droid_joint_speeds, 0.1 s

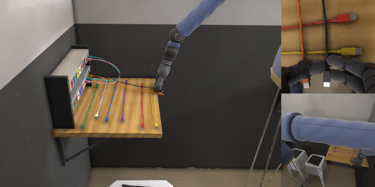R joints 72 90 -119 93 -25 1 -168, 494 -787 850, 30 8 -95, -15 -98 -13, 5, tips 0 -17 157, 15 7 159, -15 14 160. Torso joints 933. Base. Camera 593 594 1557, 0 -88 -47, -100 -1 1

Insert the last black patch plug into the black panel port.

[0.09, 0.10, 0.15, 0.12, -0.24, -0.08, 0.15, 1.00, 0.000, 0.010, -0.006, 0.000, 0.000, 0.000, 0.000, 0.000, 0.000, 0.000, 0.000, 0.000, 0.00]
